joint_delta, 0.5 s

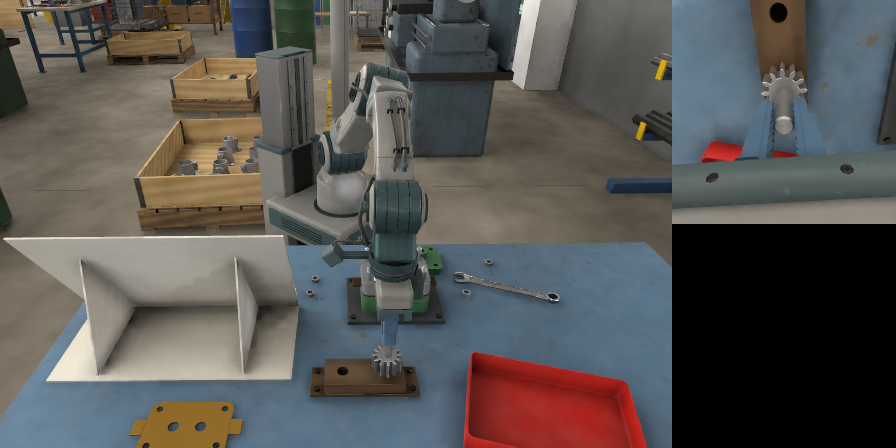R joints 33 47 -20 61 15 74 87, 533 -440 114, 0 0 -100, -66 75 0, 16. Torso joints 432. Base. Camera 837 -902 635, -57 64 -51, 75 66 -1

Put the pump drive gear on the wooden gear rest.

R500503501512501485497485
